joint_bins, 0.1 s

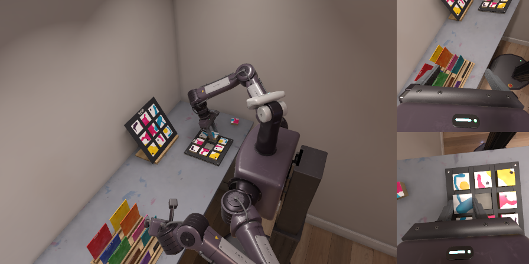R joints 120 44 -143 90 -81 36 122, 414 -351 58, -41 0 -91, 0 100 0, 45. L joints 86 137 -51 138 -65 52 -132, 284 352 286, 49 -47 -73, -86 -40 -32, 110. Torso joints 703. Base. Camera -65 734 1180, 34 -65 -68, -89 -45 -3

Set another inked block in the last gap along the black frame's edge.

127 128 128 127 129 128 128 82 128 128 128 128 128 128 128 255 128 128 128 128
